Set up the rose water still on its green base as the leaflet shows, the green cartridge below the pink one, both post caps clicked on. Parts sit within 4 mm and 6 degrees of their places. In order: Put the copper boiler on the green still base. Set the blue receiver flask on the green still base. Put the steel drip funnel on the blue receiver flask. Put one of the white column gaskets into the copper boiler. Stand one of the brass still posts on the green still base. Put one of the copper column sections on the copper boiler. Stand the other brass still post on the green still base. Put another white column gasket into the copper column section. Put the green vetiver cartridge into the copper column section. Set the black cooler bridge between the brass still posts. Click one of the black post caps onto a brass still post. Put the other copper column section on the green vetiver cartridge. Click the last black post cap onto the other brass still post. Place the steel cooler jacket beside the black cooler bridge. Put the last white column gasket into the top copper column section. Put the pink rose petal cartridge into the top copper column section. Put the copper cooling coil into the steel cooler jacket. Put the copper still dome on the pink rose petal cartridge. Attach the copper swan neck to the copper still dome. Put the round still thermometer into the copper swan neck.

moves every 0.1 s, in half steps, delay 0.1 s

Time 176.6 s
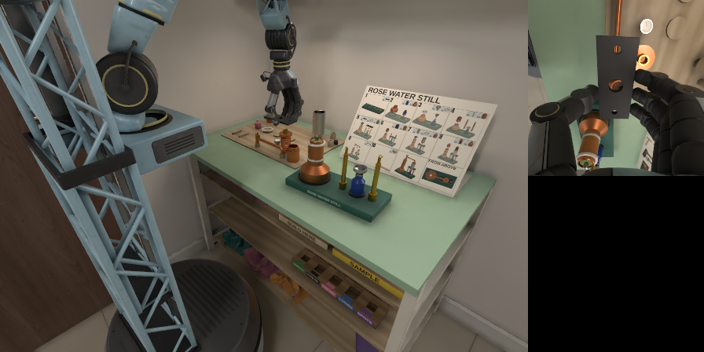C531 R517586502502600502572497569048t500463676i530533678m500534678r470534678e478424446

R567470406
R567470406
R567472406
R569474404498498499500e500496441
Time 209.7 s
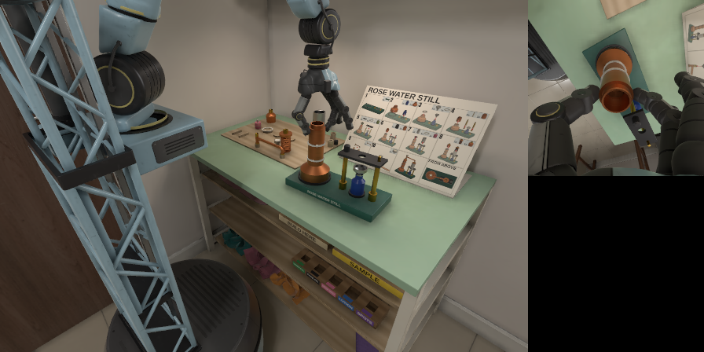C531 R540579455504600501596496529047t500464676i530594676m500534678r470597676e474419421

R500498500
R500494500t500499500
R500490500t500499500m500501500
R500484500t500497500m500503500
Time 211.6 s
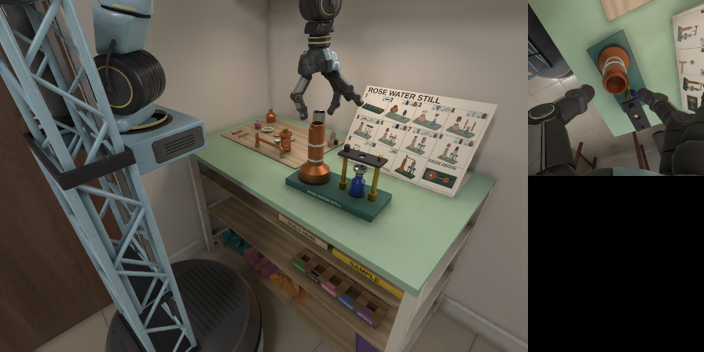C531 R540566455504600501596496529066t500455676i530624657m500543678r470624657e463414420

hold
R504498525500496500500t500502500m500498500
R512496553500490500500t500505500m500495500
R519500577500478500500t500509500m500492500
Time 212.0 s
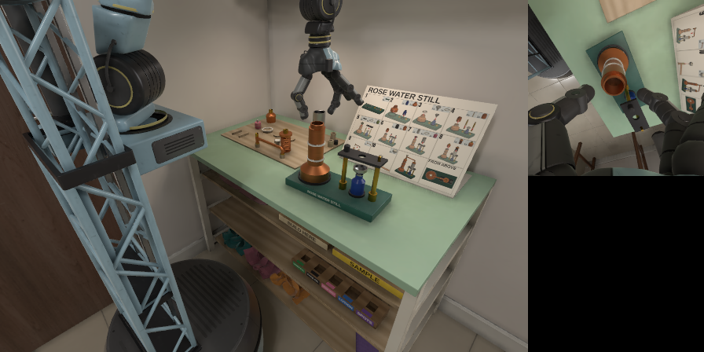C531 R540565458504600501595496531064t500455676i530624657m500543678r470624657e464414421

R525510586501468498500t500511500m500489500e548520515
R527522590501462498500t500512500m500488500e563528515
R529532587503460500500t500512500m500488500
R532540586503460500500t500501500m500498500
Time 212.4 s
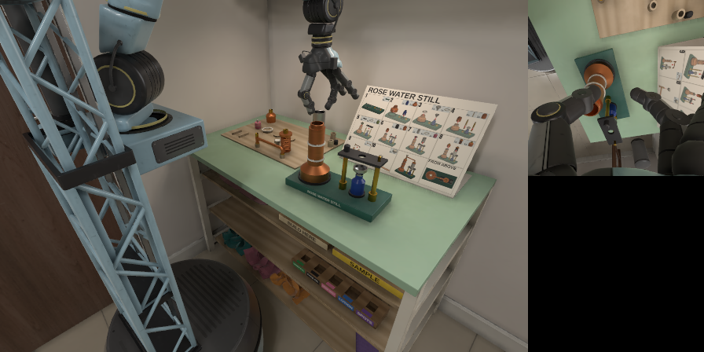C531 R545568475504600501586496551041t500466676i530624657m500531678r470624657e473418424

R534544583503460500500t500505499i500497503m500493498r500498502
R537548583501458498500t500502500i500501500m500498500r500501500
R540550582501460498500t500505500m500496500
R544552583503460500500i500501499m500498501
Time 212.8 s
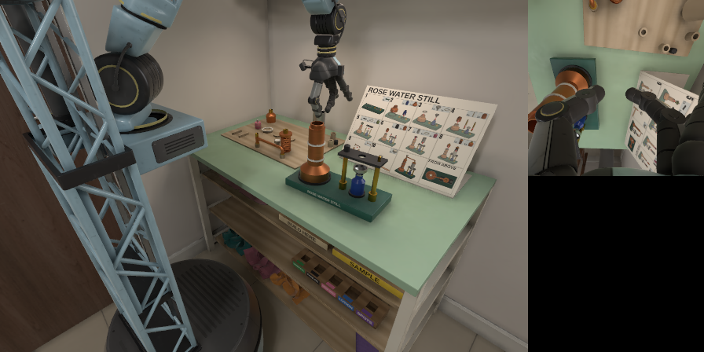C531 R552577492503600503568496573031t500471675i530625657m500525677r470624657e489427430

R548556584503460500500t500503499i500499501m500496499r500499500
R557558582503460500500t500507498i500497502m500489497r500497503e581580531
R560560582503462500500t500499500i500502498m500501500r500501499e578586531
R564560580503462500500t500503499i500501499m500496499r500502498e573590535
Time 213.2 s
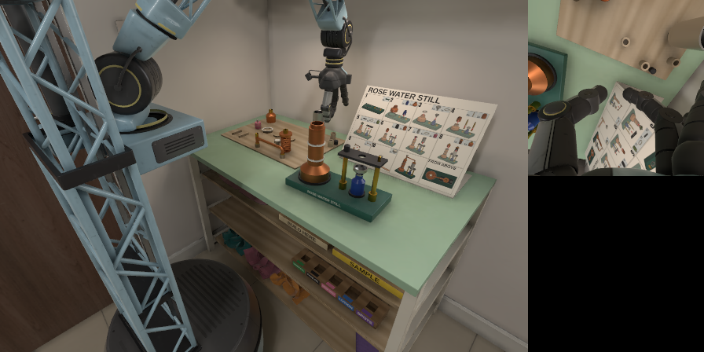C531 R562589509501600504545496589019t500476675i530622660m500519676r470621661e505442437

R561560580502462497500t500499501i500503497m500505502r500503497e567590540
R551560576502464497500t500499501r500502498e557586541
R539560569503468500500
R527556556501478498500
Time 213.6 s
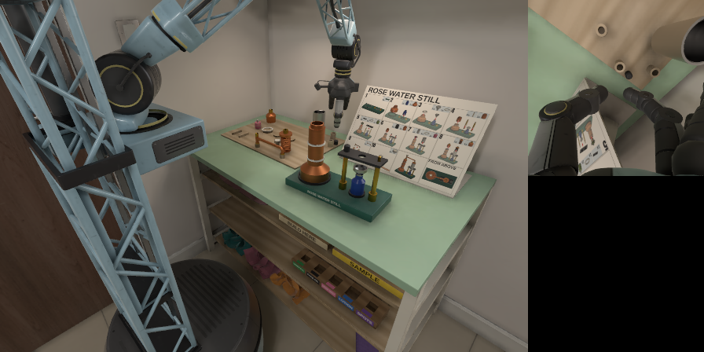C531 R574601524499600505520496598024t500475675i530624657m500522678r470624657e519461445

R515546545502488497500
R504526525
R503510507501500498500
hold
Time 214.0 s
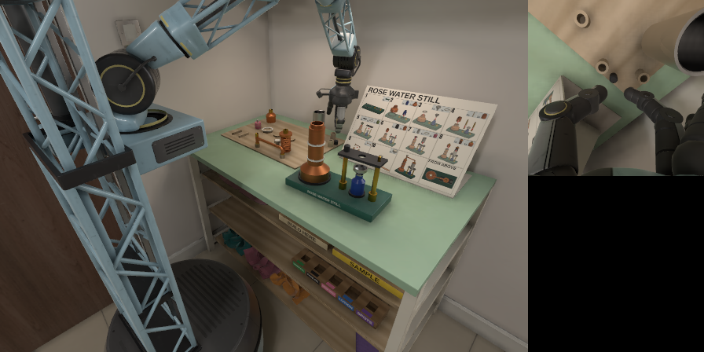C531 R576609532499600505512495599025t500475676i530624657m500523678r470624657e524472451

hold
hold
hold
R498524499
R497548498
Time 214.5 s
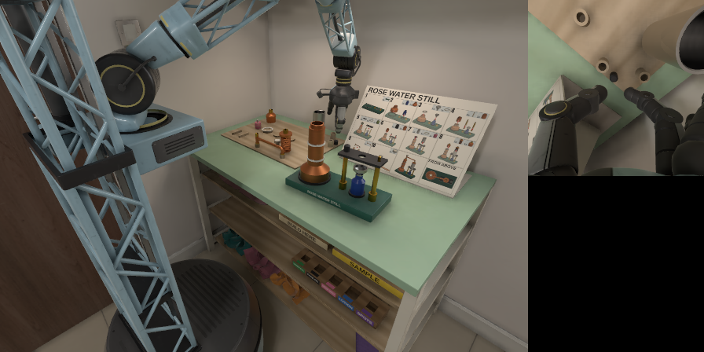C531 R577609532499600505513495599025t500475676i530624657m500523678r470624657e524472451

R497564498
R497558500502500501500
R497546500
R498536499
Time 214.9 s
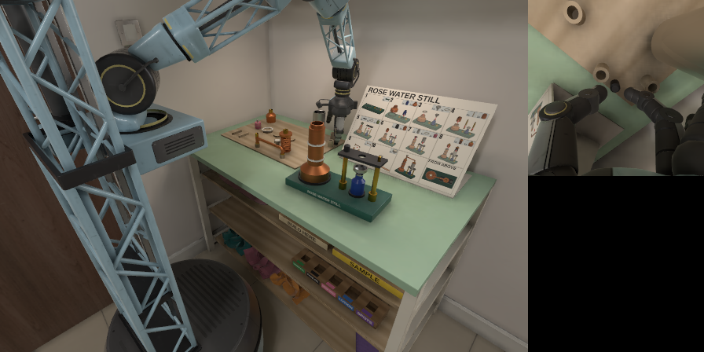C531 R576621532499600506513495599025t500475676i530624657m500523678r470624657e527478453

R500518500
hold
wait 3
R500502500
hold
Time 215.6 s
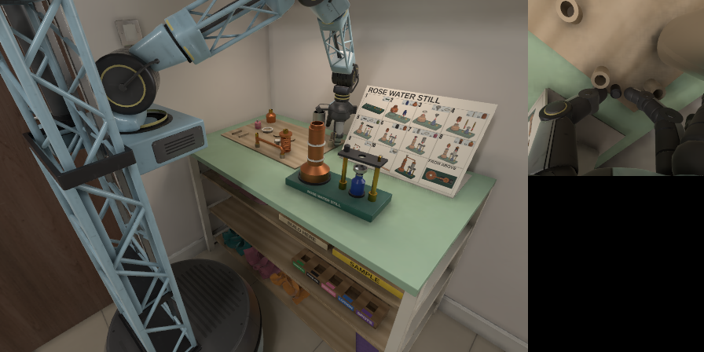C531 R576624532499600506513494599025t500475676i530624657m500523678r470624657e528480454

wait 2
Rt500503500m500497500
Rt500505500m500495500
hold
R500500500t500504500m500495500
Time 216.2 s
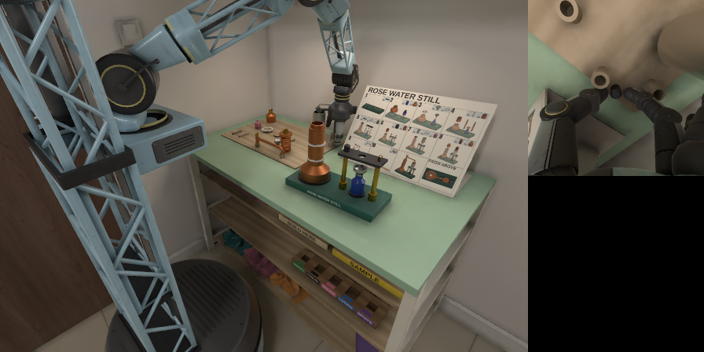C531 R576625532499600506513494599021t500476676i530624657m500520678r470624657e528481454

Rt500504500m500495500
Rt500501500m500497499
Rt500505498i500497503m500491496r500496503
Rt500509496i500494505m500485493r500493506
Rt500511495i500493506m500484493r500493506
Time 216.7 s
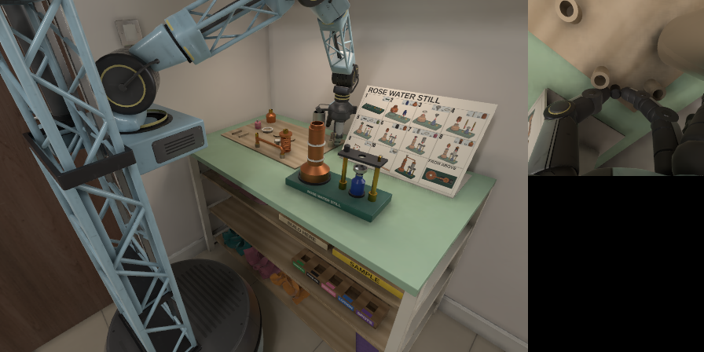C531 R576625532499600506513494599014t500479676i530624657m500517678r470624658e528481454

Rt500511496i500492506m500484494r500492506
R500500500i500492506r500492506
Ri500492506r500492506
Ri500492505r500492505
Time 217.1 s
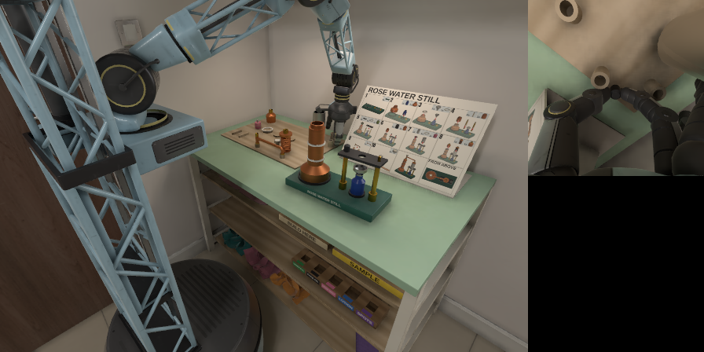C531 R576625532499600506513494599012t500480675i530615664m500516677r470614665e528481454

Ri500492505r500492505
R500494500i500492505r500492505
R500488500i500492505r500492505
R500482500i500492504r500493504
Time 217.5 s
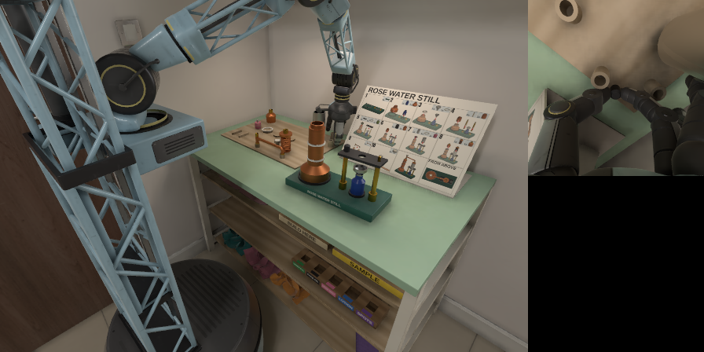C531 R576624532499600506513494599012t500480675i530606670m500516678r470605671e528480454

R500478500i500492504e498490489
R500470500
R500466500
R500476500i500498501r500498500
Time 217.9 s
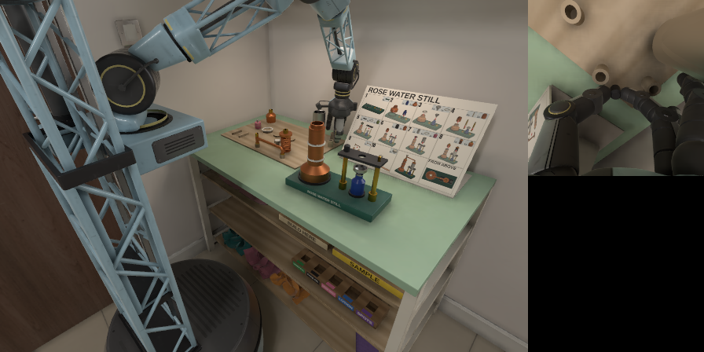C531 R576620532499600506513494599012t500480675i530597675m500516678r470599675e527478453

hold
Rr500498501
R500500500r500498501
hold
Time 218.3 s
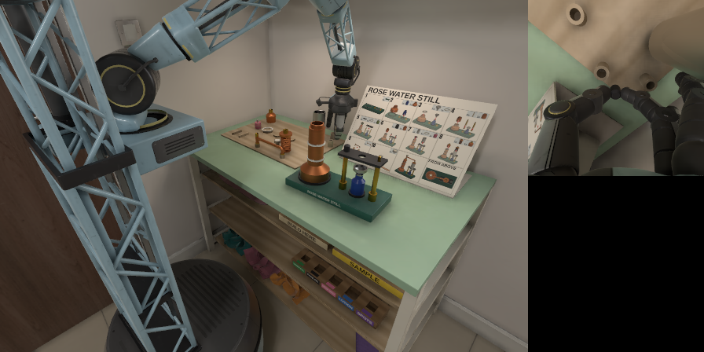C531 R576617532499600506513494599012t500480675i530595676m500516678r470596676e526476452

hold
R499476487
R499450470
R498426452
R495420442
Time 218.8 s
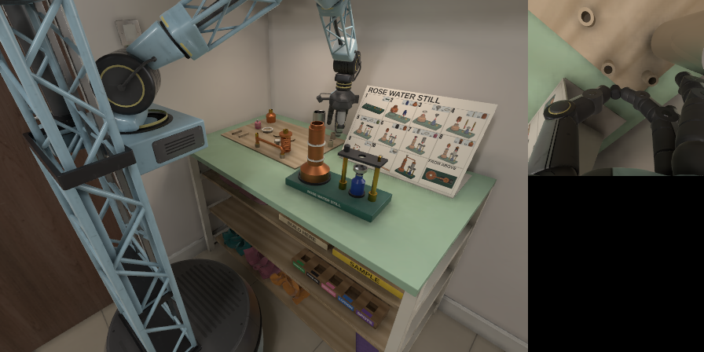C531 R576611528499600506513494599012t500480675i530595676m500516678r470595676e525472450

R484420430
R471424420
R461434411e459428427
R461446403e457434425
